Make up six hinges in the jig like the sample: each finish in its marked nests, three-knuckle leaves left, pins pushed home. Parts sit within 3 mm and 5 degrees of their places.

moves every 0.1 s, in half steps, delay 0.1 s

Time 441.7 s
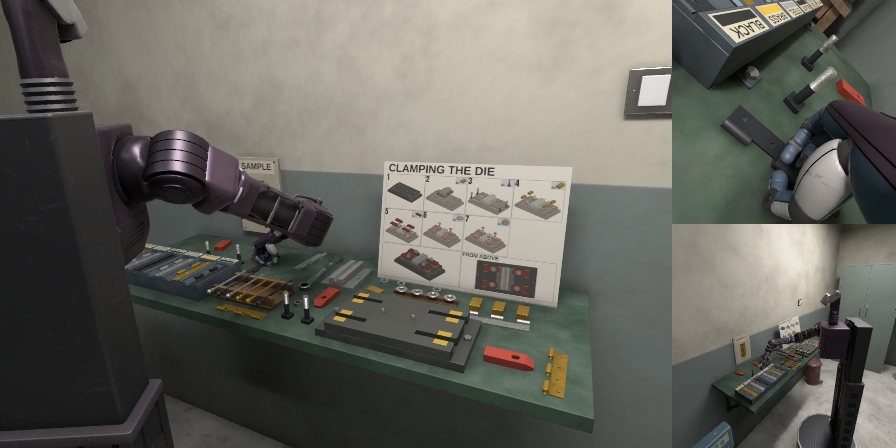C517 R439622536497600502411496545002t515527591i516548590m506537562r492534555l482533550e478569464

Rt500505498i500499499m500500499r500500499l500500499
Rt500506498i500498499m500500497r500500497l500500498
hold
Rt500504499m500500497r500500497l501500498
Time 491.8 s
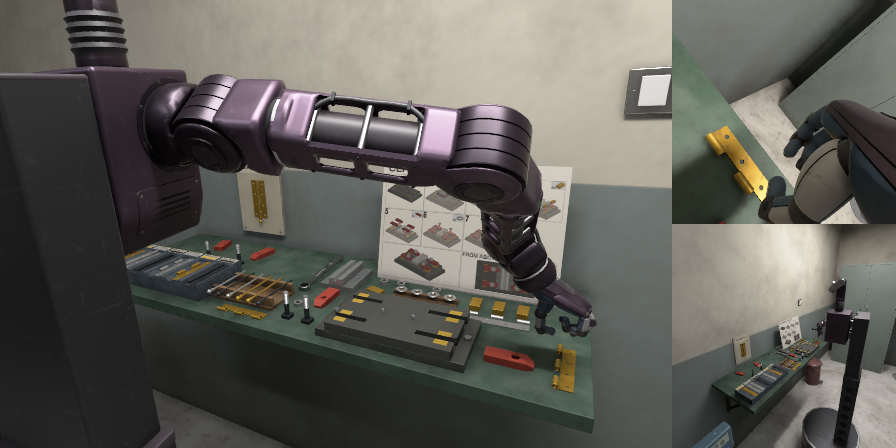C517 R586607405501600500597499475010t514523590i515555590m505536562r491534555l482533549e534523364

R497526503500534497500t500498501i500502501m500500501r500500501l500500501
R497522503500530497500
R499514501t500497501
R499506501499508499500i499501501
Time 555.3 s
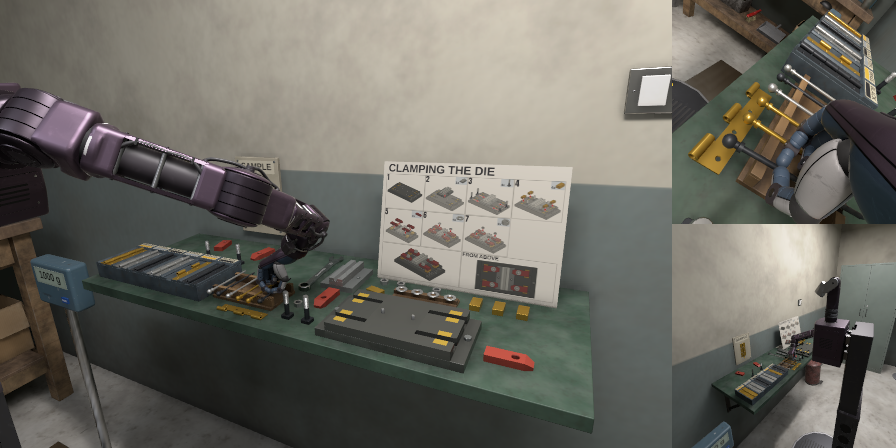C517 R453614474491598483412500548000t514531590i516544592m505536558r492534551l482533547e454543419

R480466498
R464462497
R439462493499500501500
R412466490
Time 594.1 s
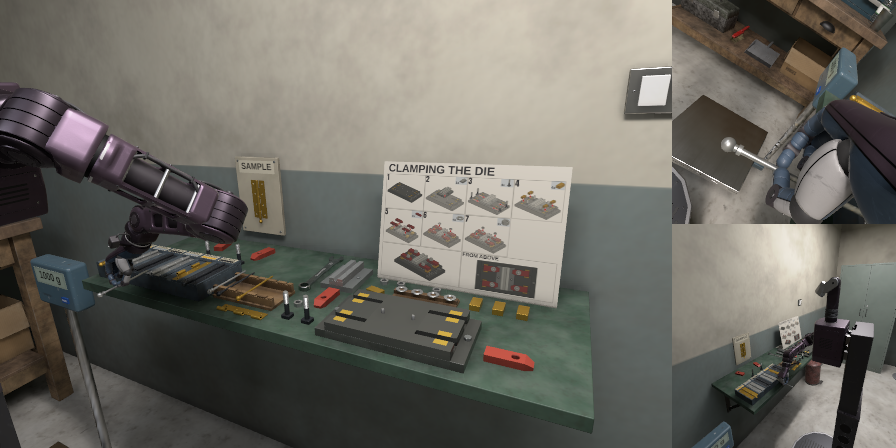C517 R359609483489598482415500553000t514531590i516544592m506536558r492535552l482533547e438557442

R499508510500506500500
R498506509
R498506509
R499506507
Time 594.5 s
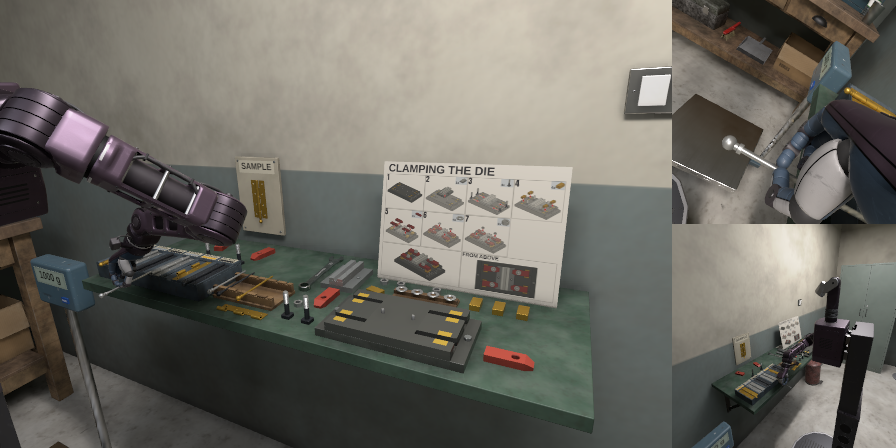C517 R359611485488598482417500556000t514531590i516544592m506536558r492535552l482533547e438558442

R500504506
R502502504
R500500506
R502498507
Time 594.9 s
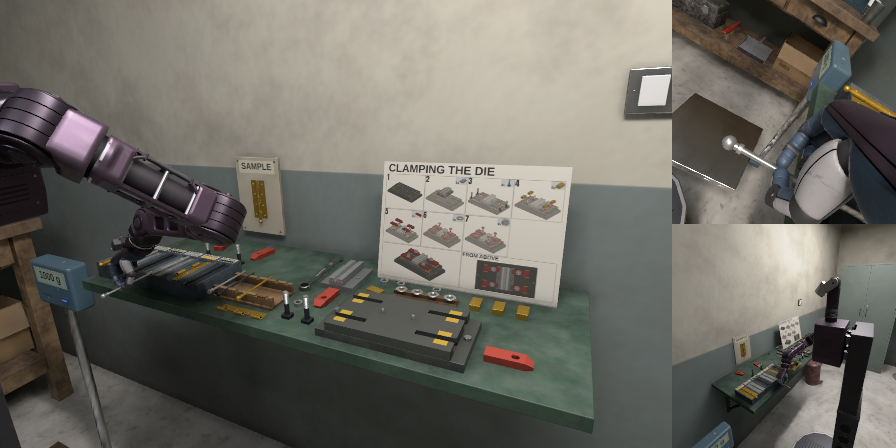C517 R360611486488598483417500556000t514531590i516544592m506536558r492535552l482533547e437558442

hold
hold
hold
R497500497
R495500493
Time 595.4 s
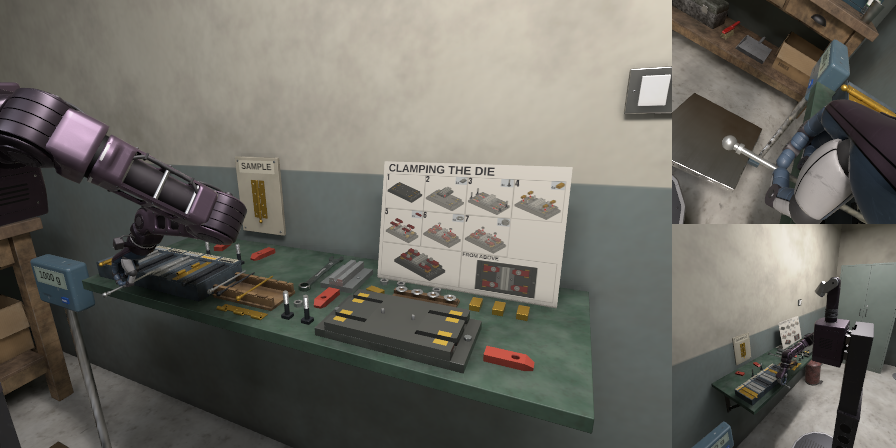C517 R360611487488598483417500556000t514531590i516544592m506536558r492535552l482533547e437558443

R491498489e503498500
R488494486
R488490486
R488490486
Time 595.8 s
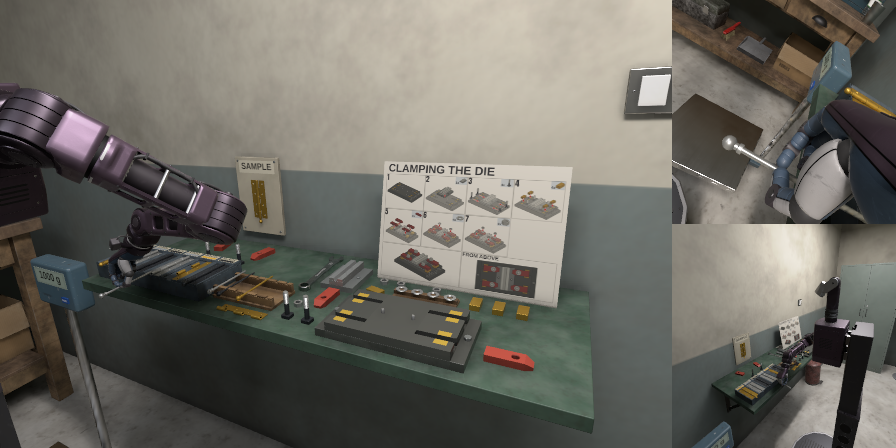C517 R359611485488598483417500556000t514531590i516544592m506536558r492535552l482533547e438558443

R488492489
R491494492
R493496496
hold
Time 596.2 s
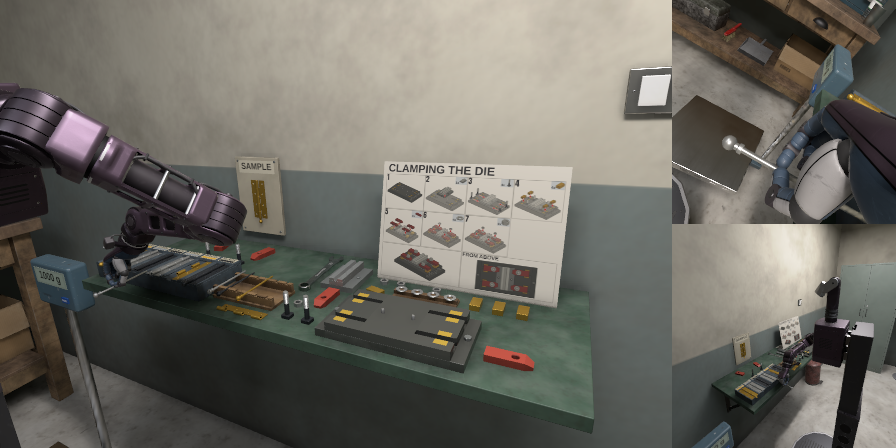C517 R357609483488598483417500556000t514531590i516544592m506536558r492535552l482533547e437558442

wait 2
R503500503501500499500
R509502505503498497500
R512504508506498497500
R509506508506498497500
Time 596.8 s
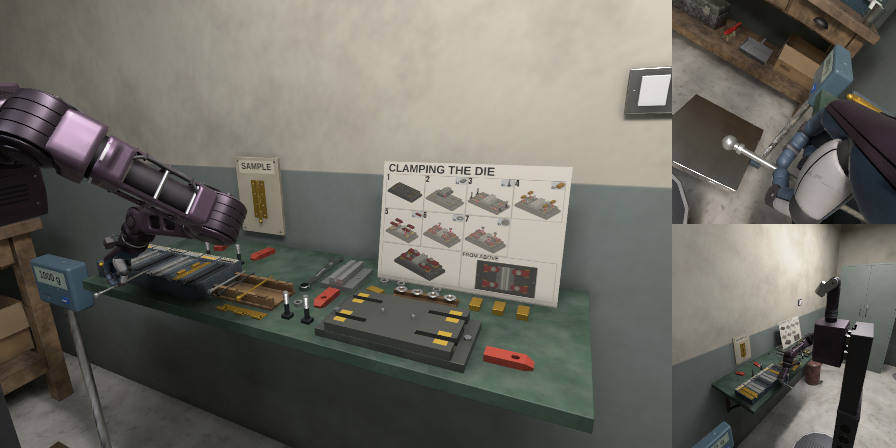C517 R358609483489598483417500556000t514531590i516544592m506536558r492535552l482533547e438558442

R505508510
R500510511
R498508511
R498506509
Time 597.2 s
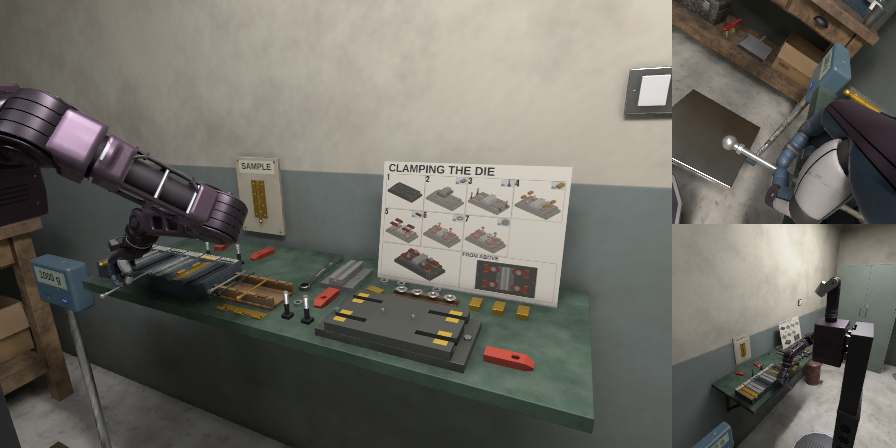C517 R360611485490598486417499555000t514531590i516544592m506536558r492535552l482533547e438558442

R500504506
R502502504
R502500504
R502498504
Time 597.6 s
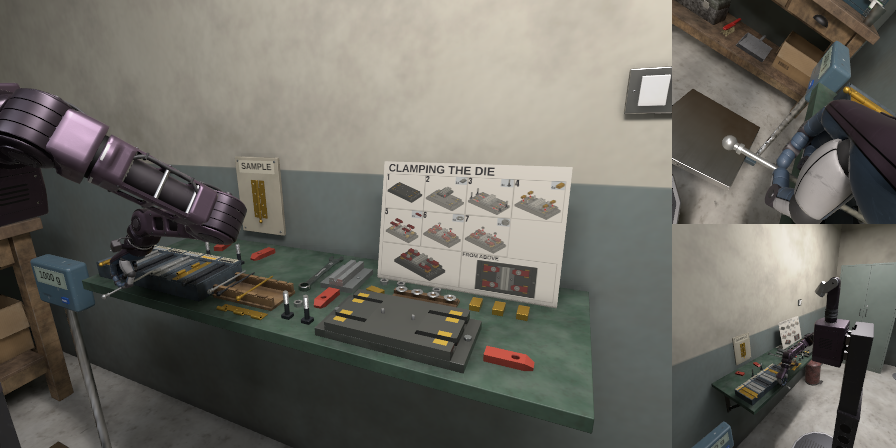C517 R360612486490598486416499555000t514531590i516544592m506536558r492535552l482533547e437558443

R502498504
hold
hold
hold
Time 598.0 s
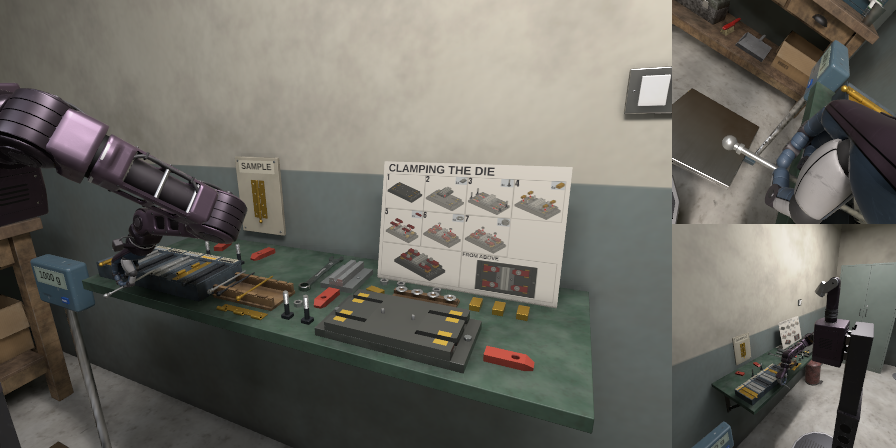C517 R360612487490598486417499555000t514531590i516544592m506536558r492535552l482533547e438558443

R499500504
R503500508
R506498514
R508498518
R511498524
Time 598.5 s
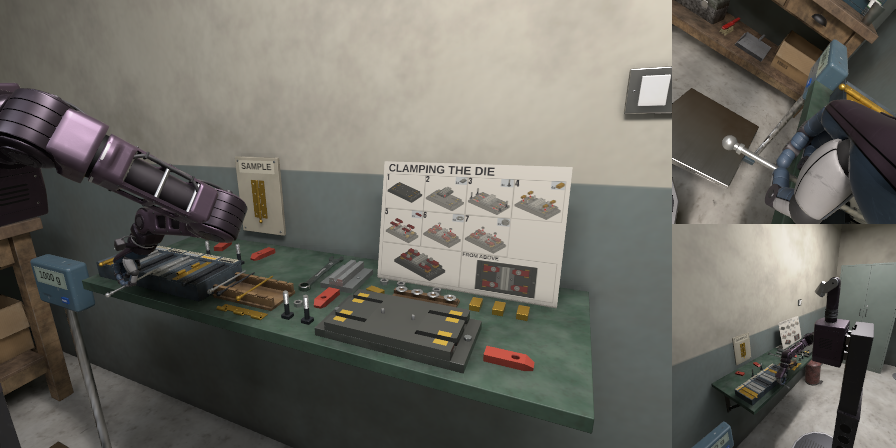C517 R361612488490598486417499555000t514531590i516544592m506536558r492535552l482533547e438557444

R514500526
R517498529
R515498530
R514498529
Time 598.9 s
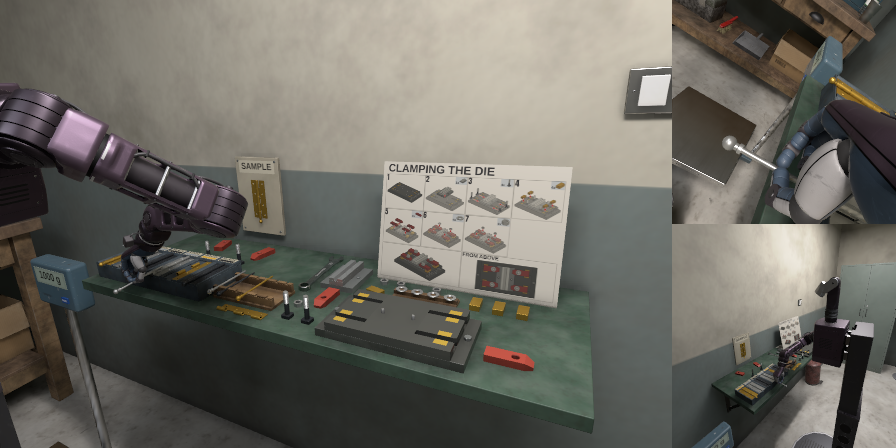C517 R364611493490598486417500555000t514531590i516544592m506536558r492535552l482533547e438555446

R512500525
R511498521
R509498517
R505500510
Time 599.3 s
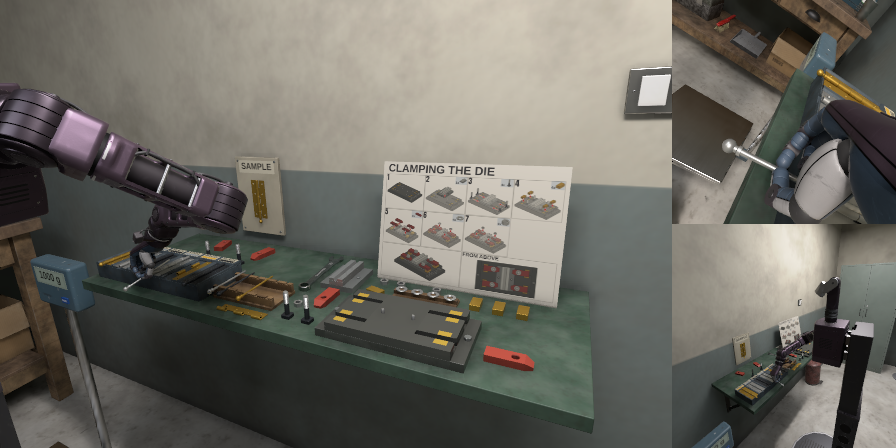C517 R367611498490598486417499555000t515531590i516544592m506536558r492535552l482533547e437554448

hold
R497500500
hold
hold
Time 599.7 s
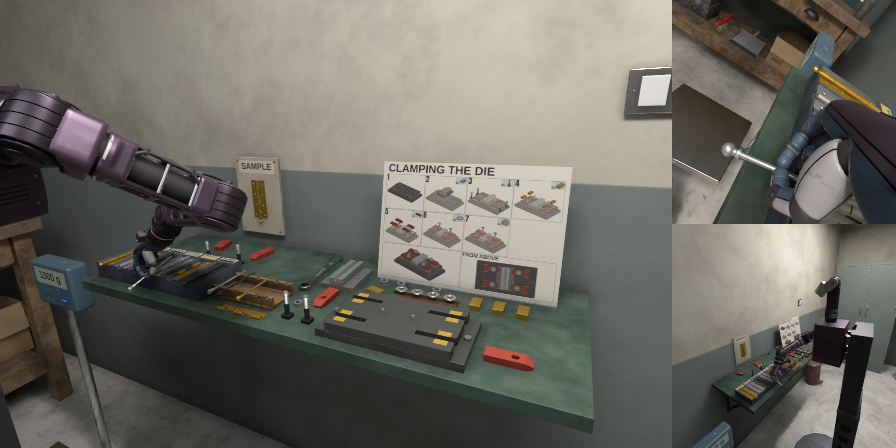C517 R368611500490598486417499555000t515531590i516544592m506536558r492535552l482533547e437554448

R496496496
R495494493
R492492488
R489494482
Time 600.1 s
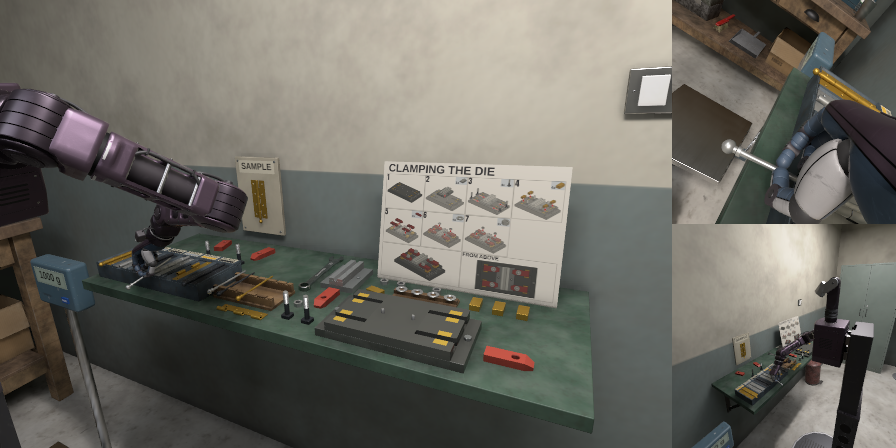C517 R367611499490598486416499555000t515531590i516544592m506536558r492535552l482533547e437554448

R483494474497498500500
R479496467496498502500
R471496457490498505500
R468496449485498508500
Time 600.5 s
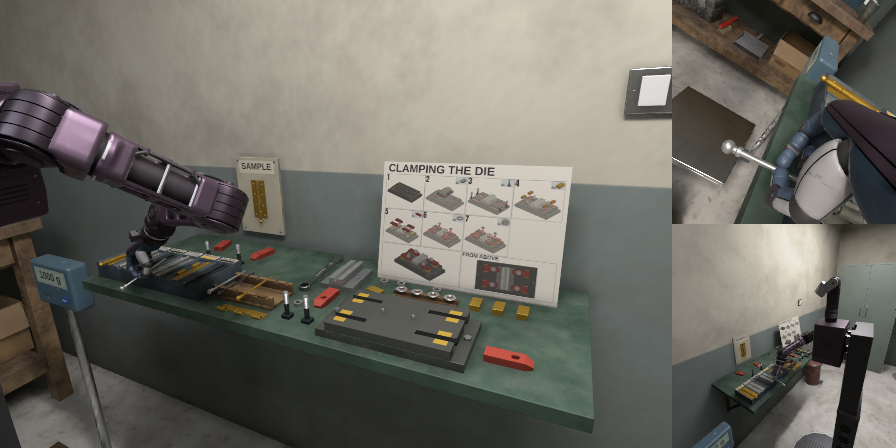C517 R365610495490598484416500554000t515531590i516544592m506536558r492535552l482533547e438554447

R470496450482498511500
R473496456482498511500
R477498466486498509500e500502497
R482498472489498506500
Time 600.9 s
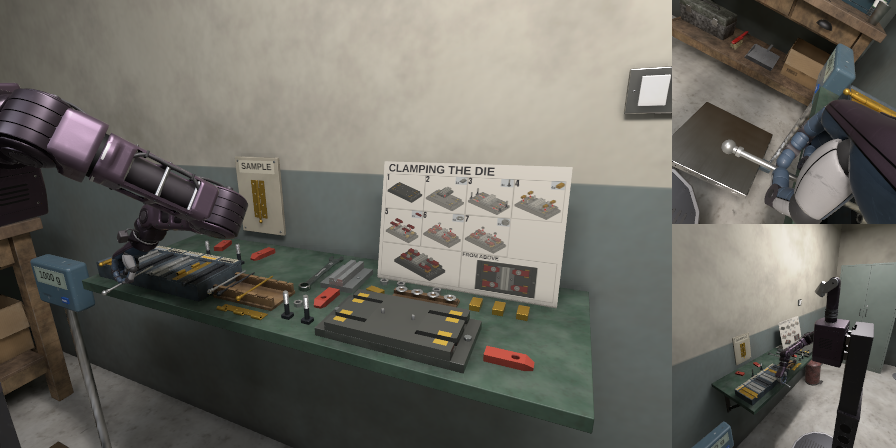C517 R360609485484595474416500554000t515531590i516544592m506536558r492535552l482533547e438556445

R488498481493500505500
R491498486
R494500492497500500500
hold
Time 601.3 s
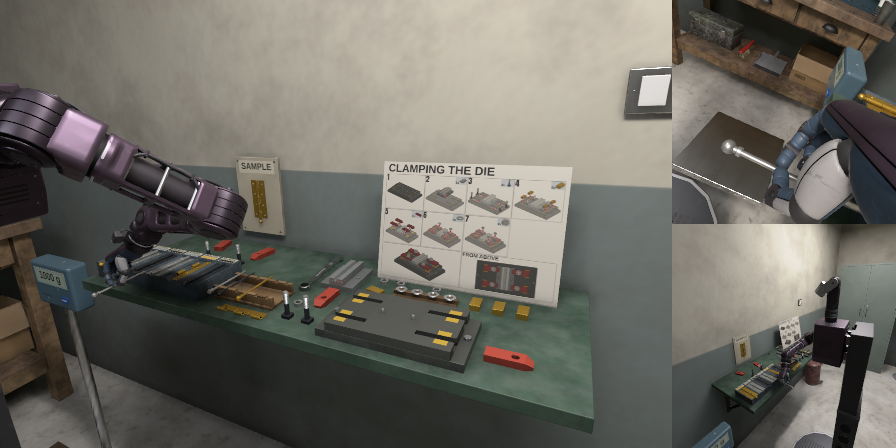C517 R357608481481593469415500553000t515531590i516544592m506536558r492535552l482533547e438556444

hold
hold
R503496497
R510494495
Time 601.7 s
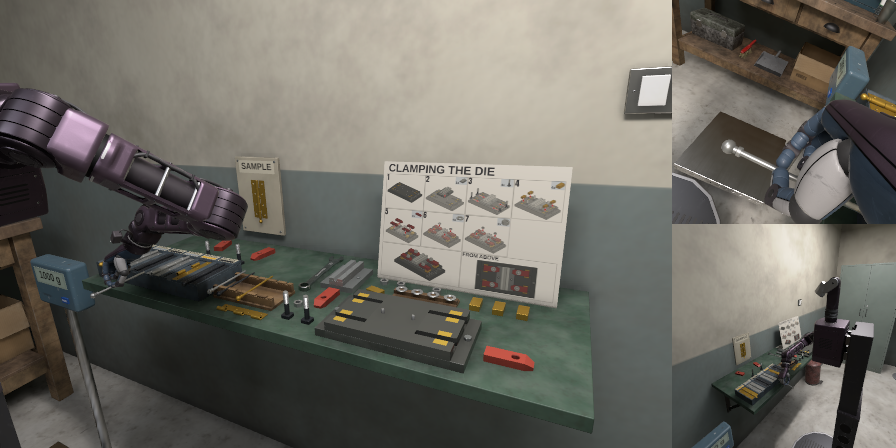C517 R357609480482593468415501553000t515531590i516544592m506536558r492535552l482533547e438556444

R519490491
R526488489503500500500
R539484487503498500500
R552480488503498497500
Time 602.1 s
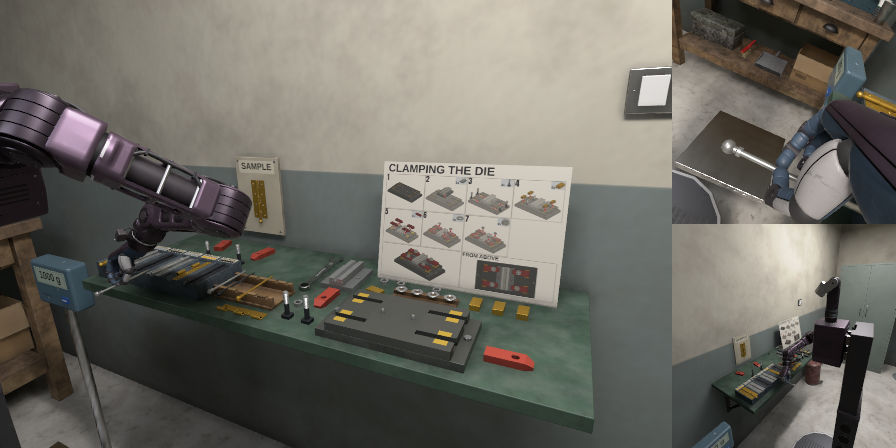C517 R361607479481593469415501553000t515531590i516544592m506536558r492535552l482533547e441555442

R576480491503496497500
R593482496506496497500t500502500i501497498
R609490505506496497500
R612494511506496497500
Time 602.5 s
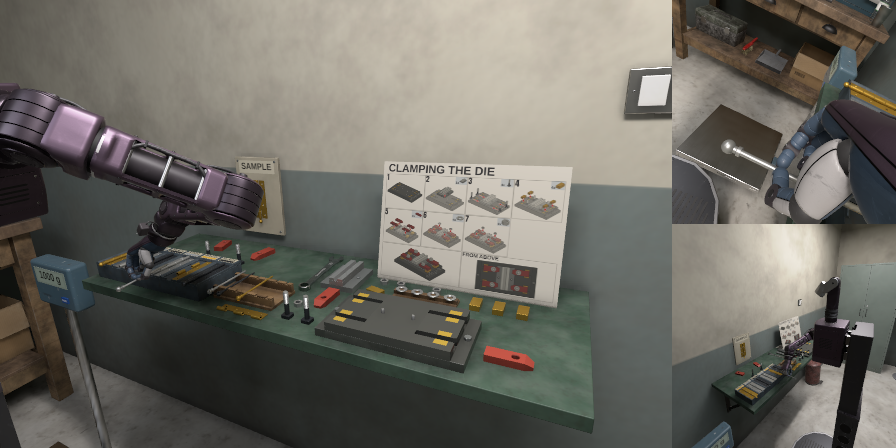C517 R377603477484595472414500551000t515530591i516543592m506536558r492535552l482533547e448548434

R613496516506496497500
R614498518504496496500
R613500519504496496500
R613500519506496497500
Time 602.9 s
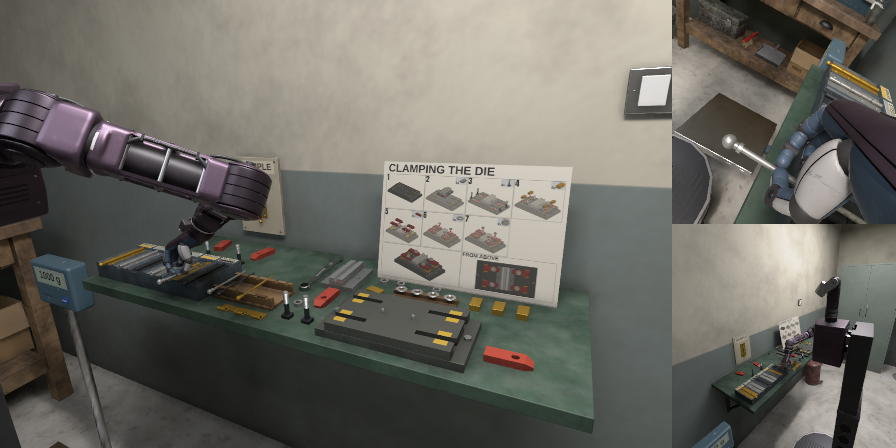C517 R399603481486596475413500549000t514530591i516543592m506536558r492535552l482533547e453542427

R611504518507496495500
R607508514507496495500e505488494
R591512510e503490503
R572514507503498497500
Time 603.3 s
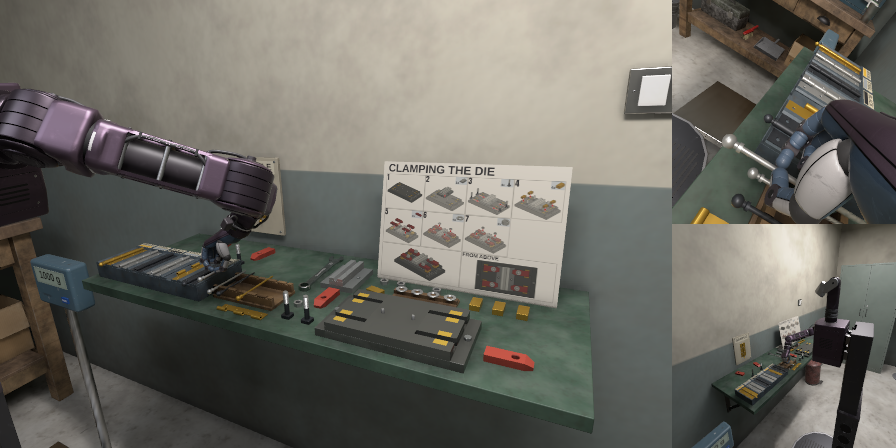C517 R420604484488597478412500547000t514530591i516543592m506536558r492535552l482533547e455540424

R550516505503498497500
R536514503
R524510500
R518506501t500503498
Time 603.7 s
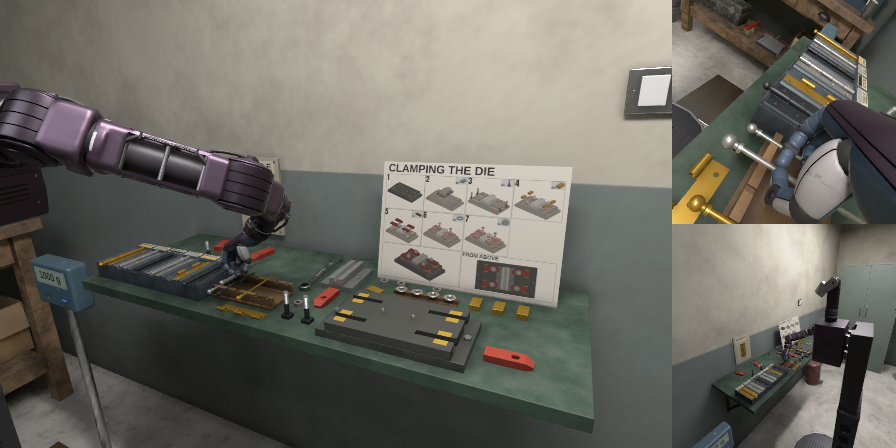C517 R430607485489597480411500546000t514530591i516543592m506536558r492535552l482533547e455540425

R508504500
R503502500500500497500
hold
hold
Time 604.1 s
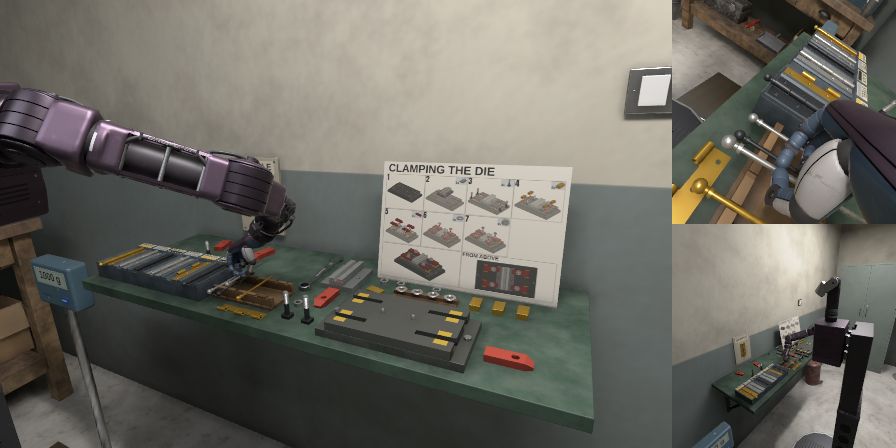C517 R432608486490597480411500546000t514530591i516543592m506536558r492535552l482533547e454540426

hold
R497504500
R499510501503498500500
R499518501
R499522501503498500500
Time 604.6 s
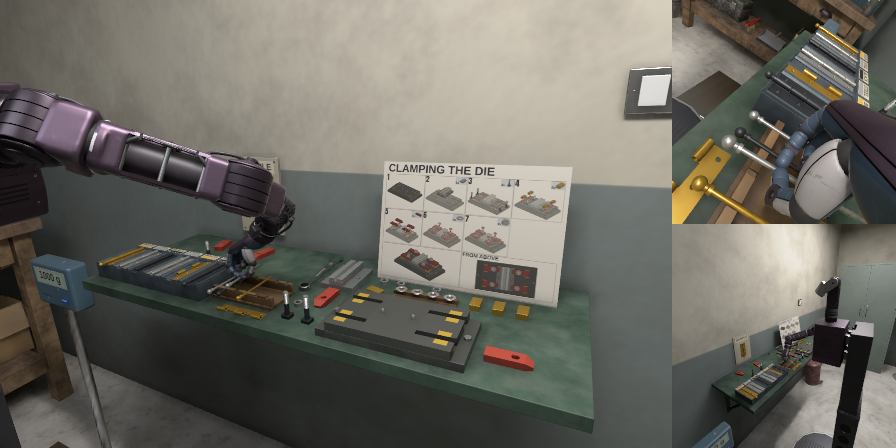C517 R433609486490598481411500545000t514530591i516543592m506536558r492535552l482533547e454541426

R497524500
R497520500
R499516501
R499512501
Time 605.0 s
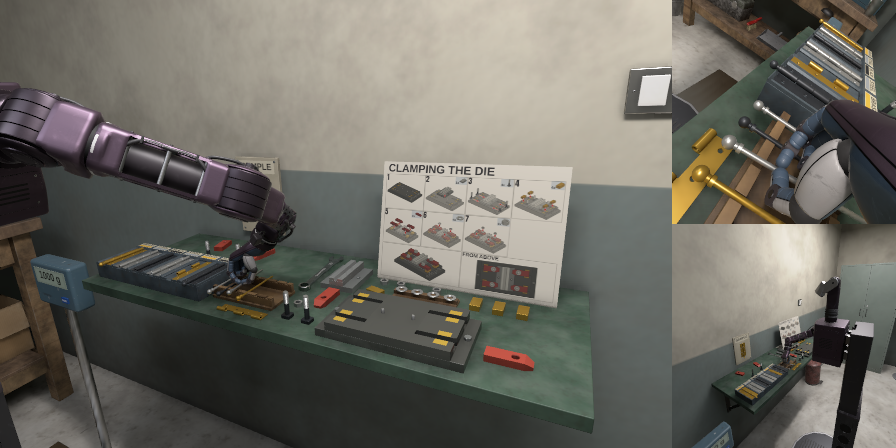C517 R433613486490598481411500545000t514530591i516543592m506536558r492535552l482533547e453543427

R497508500
R499506499
Ri500498499
hold
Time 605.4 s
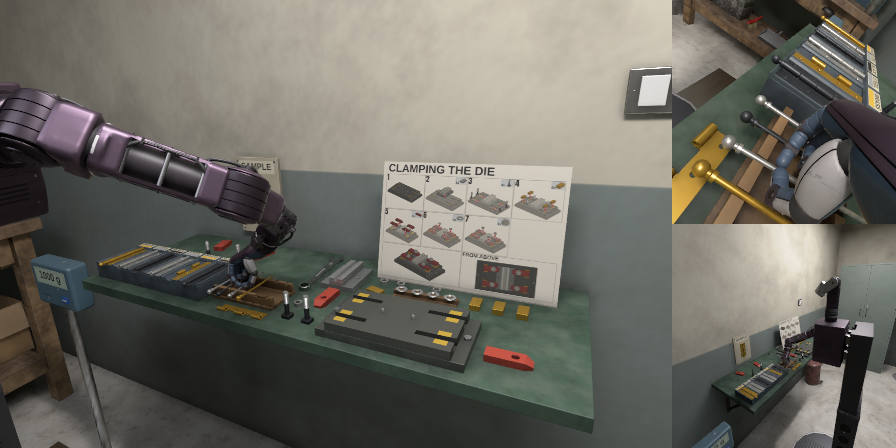C517 R433615486490598481411500545000t514530591i516543592m506536558r492535552l482533547e452544427

R497498500
hold
hold
hold
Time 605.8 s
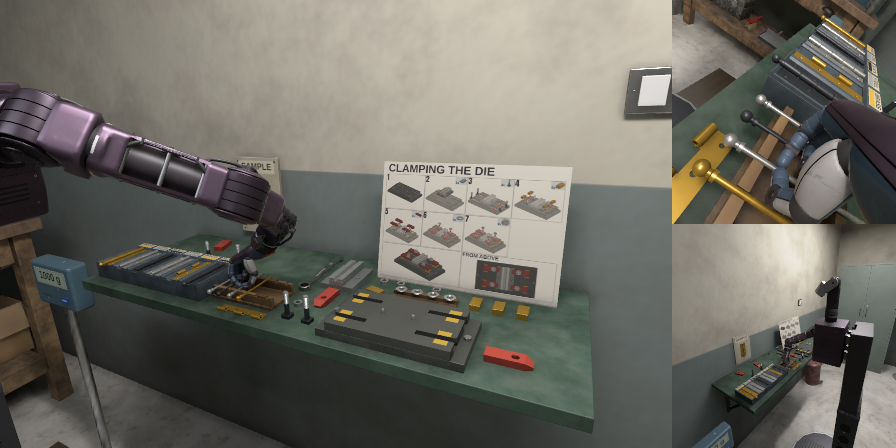C517 R433615486490598481411500545000t514530591i516543592m506536558r492535552l482533547e452544428

Ri500499499
Rt500501500i500499500
Rt500499500i500501500
Rt500496500i500503500
Rt500494500i500505500
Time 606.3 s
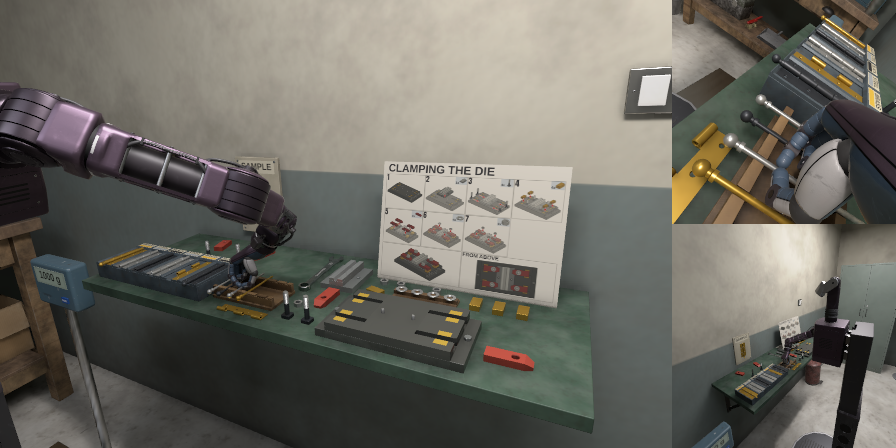C517 R433615486490598481411500545000t514530591i516544592m506536558r492535552l482533547e452544428

Ri499510500m500500502r500500501l500500501
Rt500498500i499508500m500500503r500499502
Rm500500503r500499503l500500502
hold
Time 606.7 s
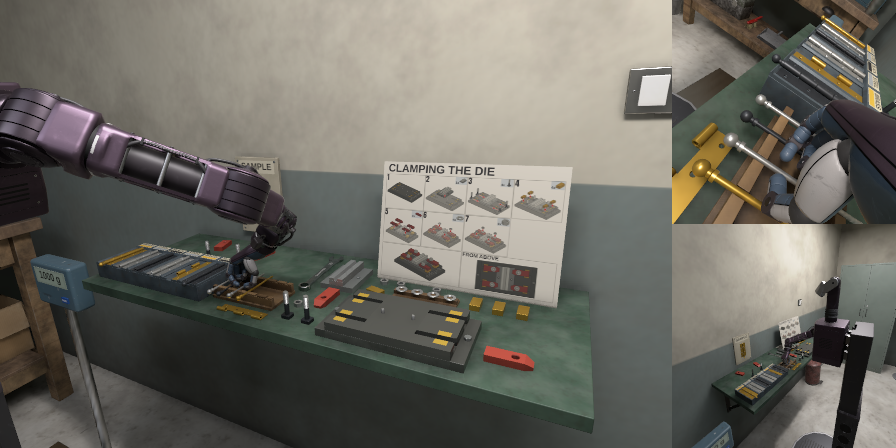C517 R433615486490598481411500545007t514525591i515553592m506536560r492534553l482533547e452544428

Rm500500501
Rl500500501
R498502496503502500500l500500501
R498504493504506498500r500500501
hold
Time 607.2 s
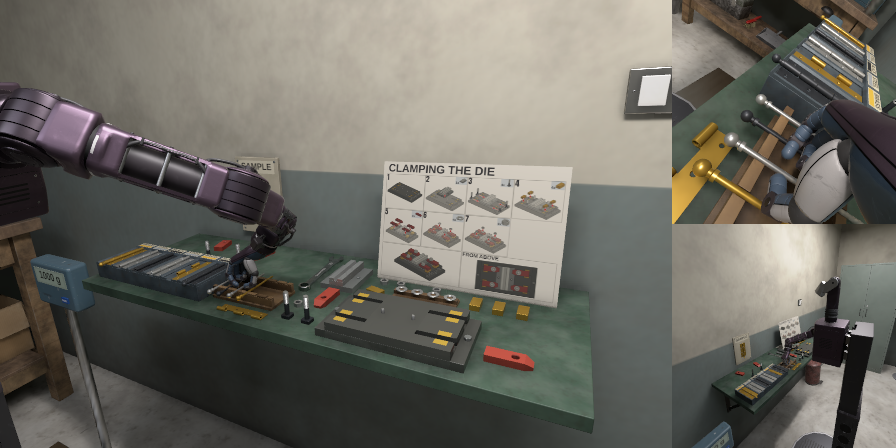C517 R433615486490598482411499546007t514525591i515554592m506536562r492534555l482533549e452544427

hold
Ri499499500
hold
hold
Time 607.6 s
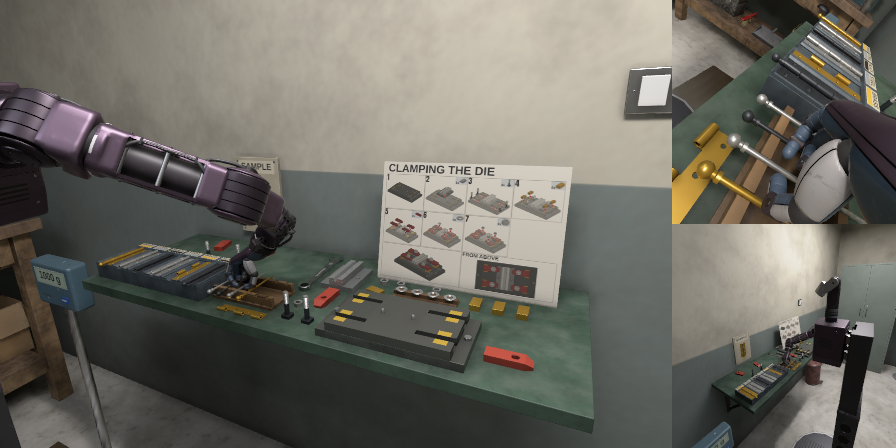C517 R433615485490598484412499547007t514525591i515554592m506536562r492534556l482533550e453544425

R501502501
R502502504
hold
hold
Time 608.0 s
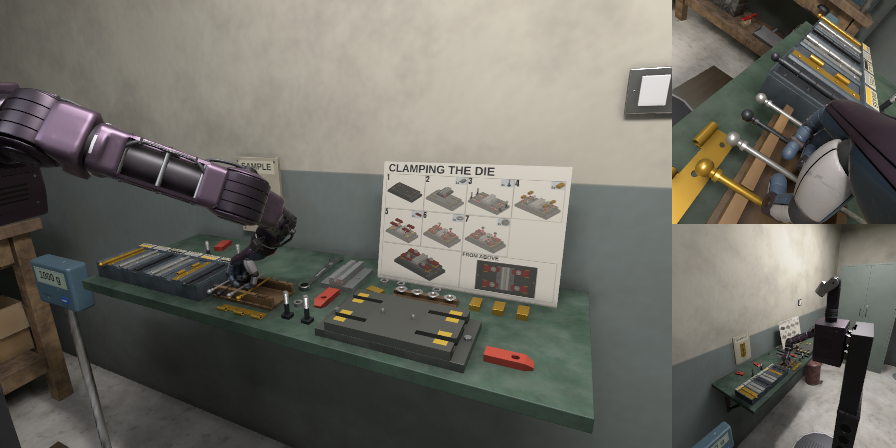C517 R433615486490598483412499547007t514525591i515553592m506536562r492534556l482533550e453544426

hold
Rt500502500i500497500
Rt500504500i500495500
hold
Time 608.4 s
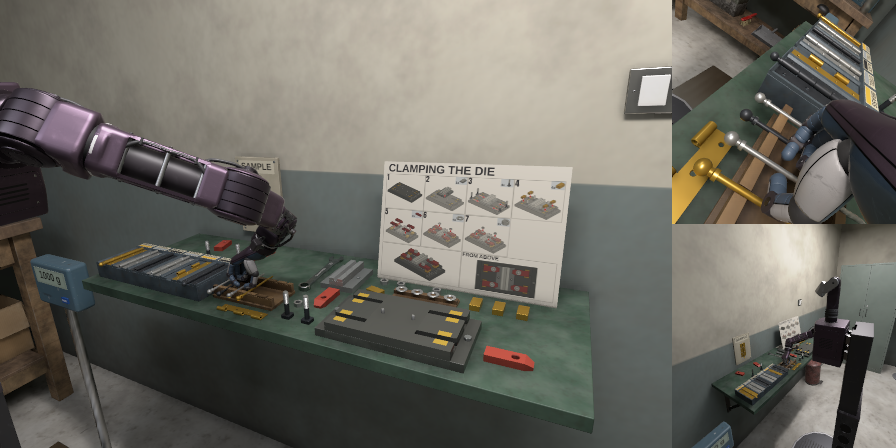C517 R433615486490598484412499547005t514526591i515552592m506536562r492534556l482533550e453544426

Rt500503500i500495500
Rt500503500i500495500m499500501
Rt500503500i501495500
Rt500504499i501496499
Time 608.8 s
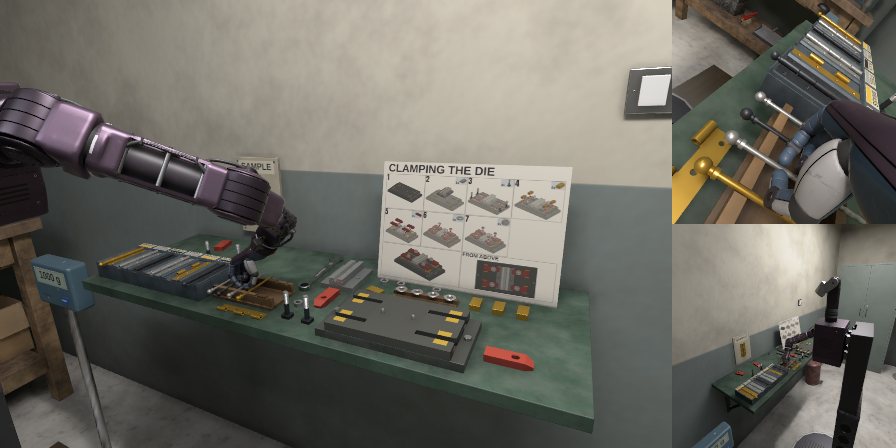C517 R433616486491598483412500547000t514530591i516546592m505536562r492534556l482533550e453544426

Rt500504499
Rt500501499
Rt500501499i500498499m500500498r500500498l500500499
Rl500500498
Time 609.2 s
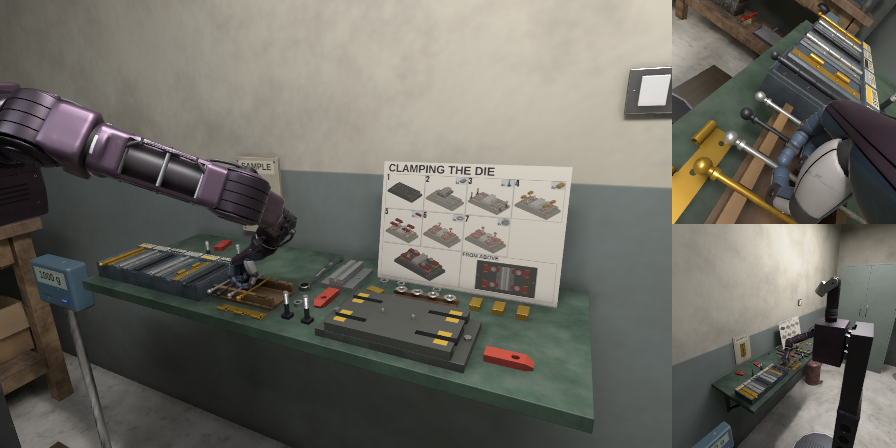C517 R433616486491598483412500547000t514531591i516544592m505536562r492534556l482533550e453544426

Rt500502499i500497499m501500497r500500497
Rl501500498
hold
Rm500500498r499501499
hold
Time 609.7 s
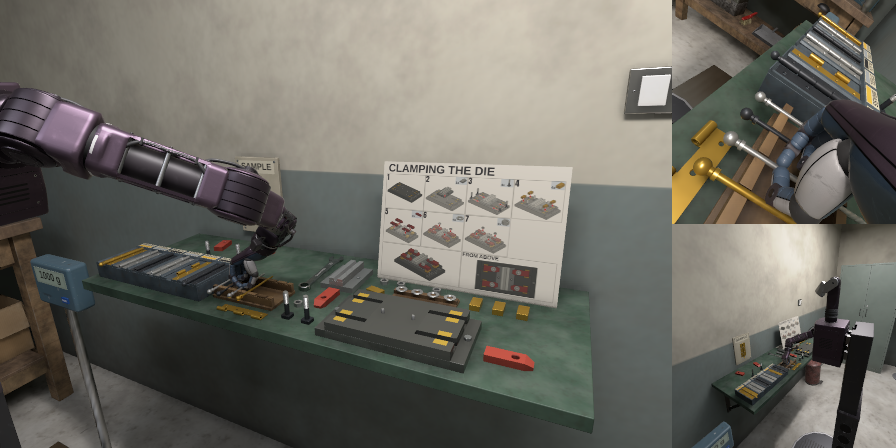C517 R433616486491598483412500547000t514531590i516544592m506536559r492534552l482533547e453544426

hold
R500496500
R500494500
R499488499
R497484500
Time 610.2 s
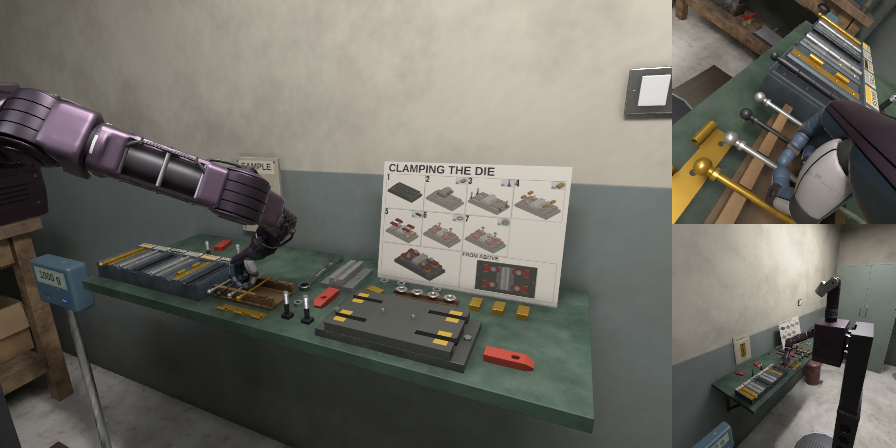C517 R433615486491598483412500547000t514531590i516544592m506536558r491534552l482533547e453544426

R496478499
R492472500
R482466499
R463460499
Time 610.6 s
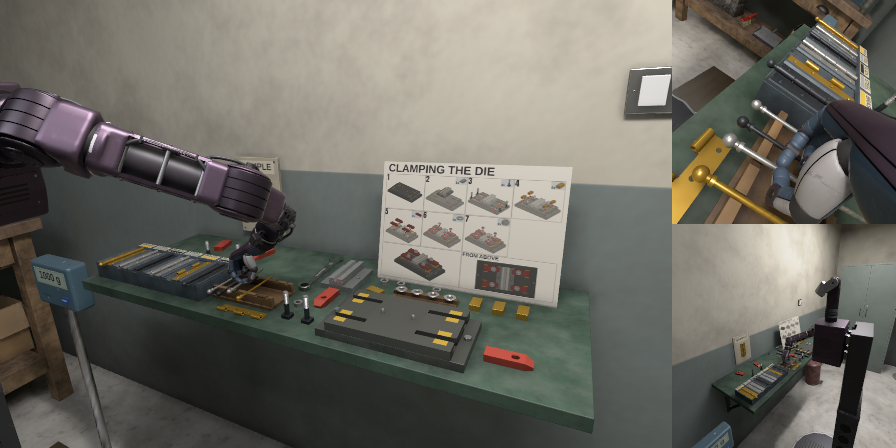C517 R433612486491598483412500547000t514531590i516544592m506536558r491534552l482533547e454542425

R439460496
R415464495e508484494
R394476495e503492503
R381484494499500501500e496502513
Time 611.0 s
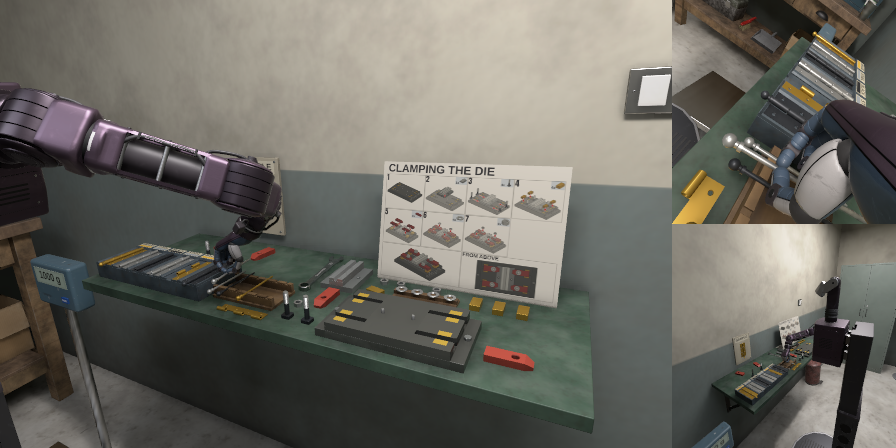C517 R423605485491598483412500547000t514531590i516544592m506536558r491534552l482533547e455539423

R375492494e491512522
R375496494
R375500494
R375500494
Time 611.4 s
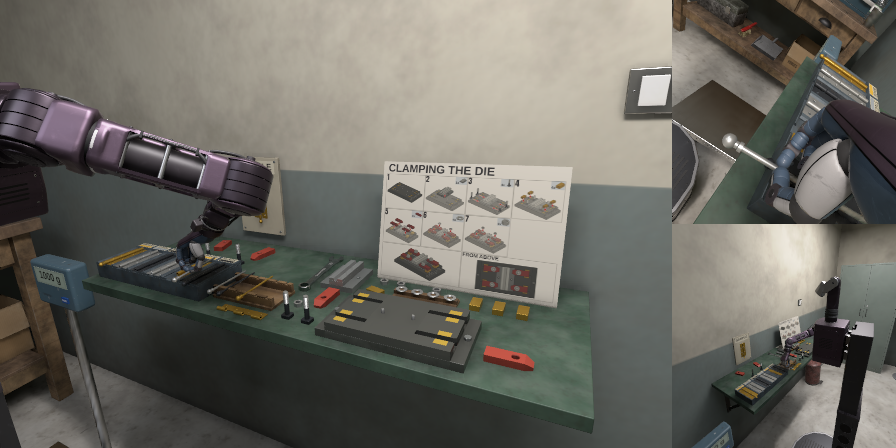C517 R400603484491598483412500547000t514531590i516544592m506536558r491534552l482533547e454541427

R374500493499502501500
R375500494
R382506495
R395512496
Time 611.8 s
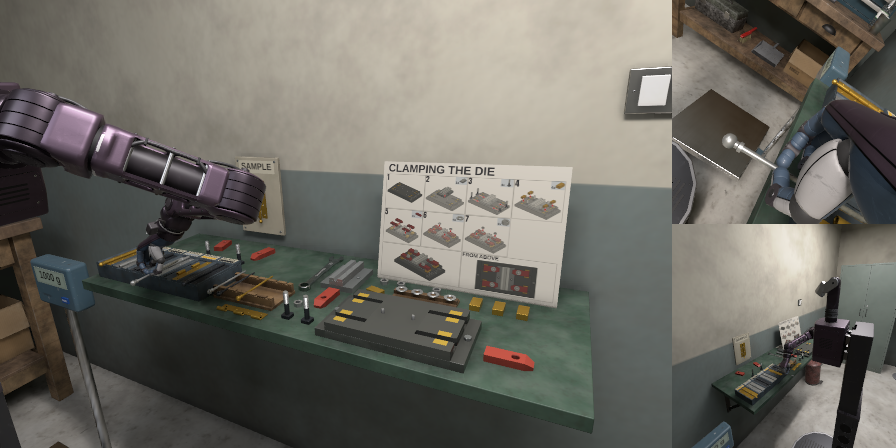C517 R377603483490598482412500548000t514531590i516544592m506536558r491535552l482533547e448547436

R415518495
R439520496
R464522497
R480522498
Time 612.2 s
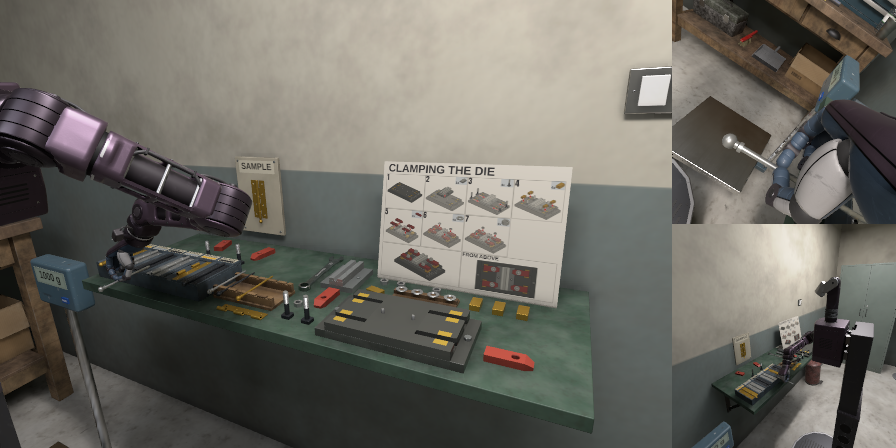C517 R360606482490598482412500548000t514531590i516544592m506536558r491535552l482533547e440555443

hold
R494506500
hold
hold
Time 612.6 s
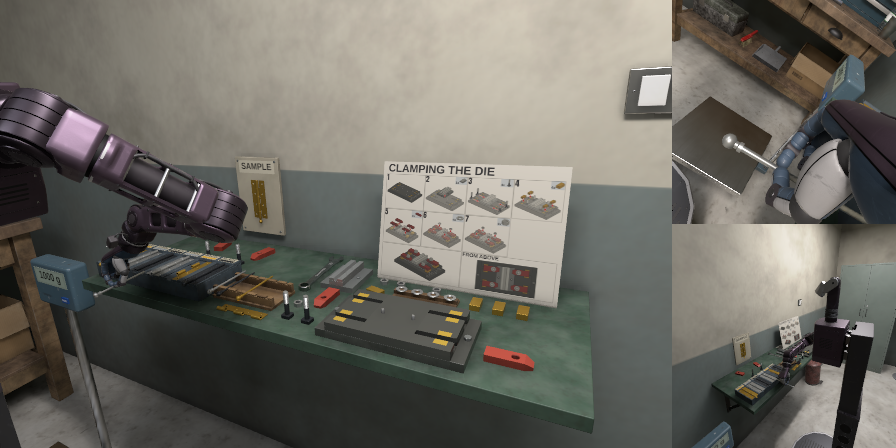C517 R358609481490598482412500548000t514531590i516544592m506536558r491535552l482533547e438557443

R503500503499500501500
R506502505496500502500
R507504510496502502500
R508506512496502502500
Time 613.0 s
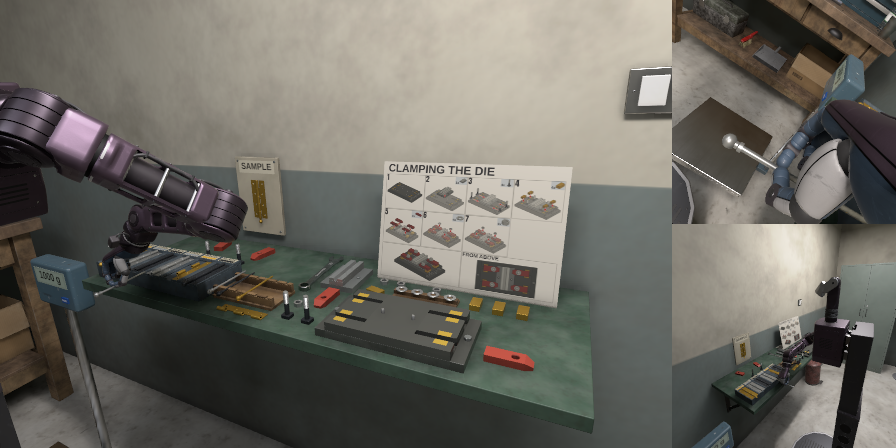C517 R358609482489598481412500548000t514531590i516544592m506536558r491535552l482533547e438557443

R506506511
R503504508496500502500
R499502504
hold
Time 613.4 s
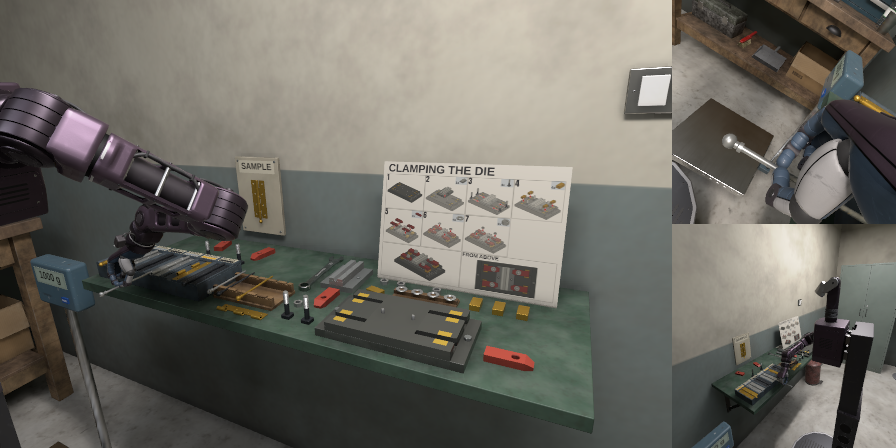C517 R360610484488597479413500549000t514531590i516544592m506536558r491535552l482533547e438556444

hold
hold
R499504501
R500506506
R499508507
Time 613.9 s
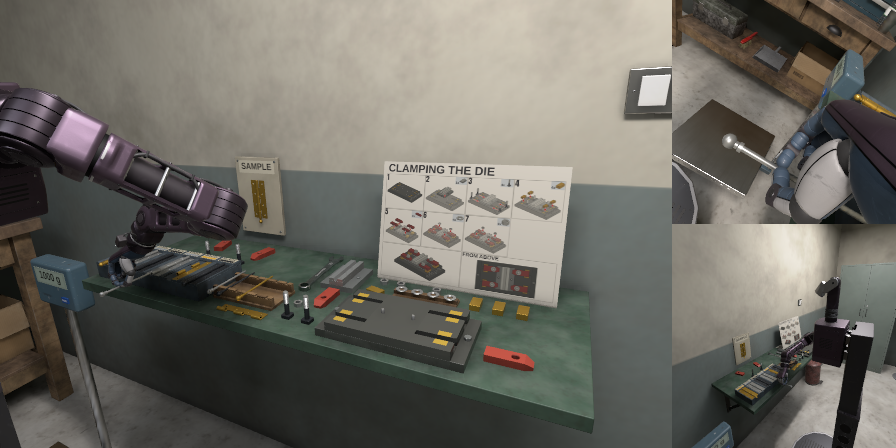C517 R360610484488597478413500549000t514531590i516544592m506536558r491535552l482533547e438556444

R499506507
R499504507
R500502506
R502500507
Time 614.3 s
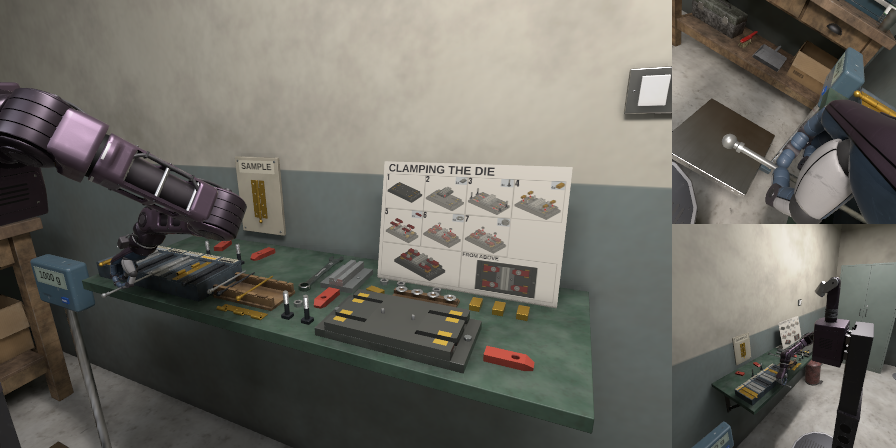C517 R360612486488597478413500549000t514531590i516544592m506536558r491535552l482533547e437557445

R503498508
hold
hold
hold
